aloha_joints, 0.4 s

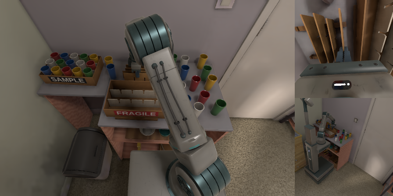R joints -33 44 -18 86 16 52 102, 605 207 69, 1 0 -100, -100 4 -1, 3. Torso joints 483. Base. Head 0 54. Camera -4 150 684, 58 0 -81, 0 -100 0
[-0.573, 0.775, -0.321, 1.508, 0.285, 0.900, 1.774, 0.02, 0.483, 0.000, 0.000, 0.000, 0.000, 0.950]

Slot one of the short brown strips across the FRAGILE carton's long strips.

[-0.610, 0.650, -0.339, 1.500, 0.238, 1.025, 1.773, 0.00, 0.483, 0.000, 0.000, 0.000, 0.000, 0.950]
